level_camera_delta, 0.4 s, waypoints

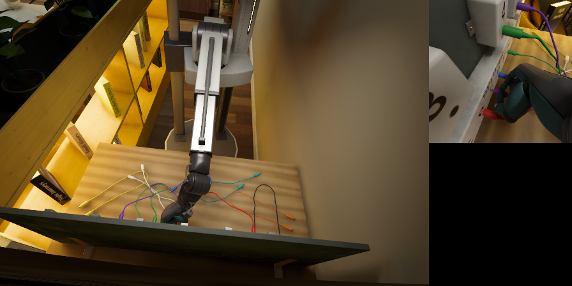R -67 847 195, 18 83 -52, -96 27 9, 0, tips 17 36 105, 19 56 103, 7 33 70, -8 29 64, -17 31 56. Base. Camera 899, 8 81 58, 100 -9 0

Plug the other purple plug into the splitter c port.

R501502492500499499501t505528477i506477479m500500500r500500499l500500501 B500500500
